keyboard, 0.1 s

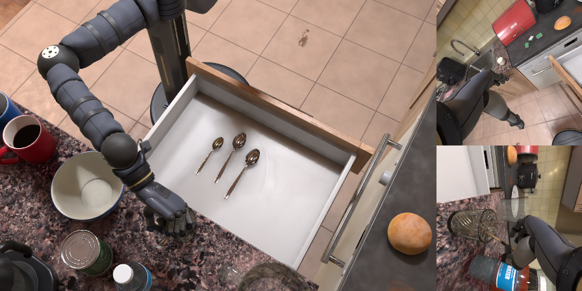R -141 915 203, -10 71 -69, 98 -5 -19, 10, tips 17 29 106, 18 65 108, 7 43 74, -10 40 64, -22 39 58. L 238 731 822, 0 100 0, -91 0 42, 96, tips 15 12 123, 21 -106 124, 4 -106 125, -13 -107 122, -28 -104 102. Camera 2063, -3 91 42, 100 3 0

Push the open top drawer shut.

R> d2 r8 w9
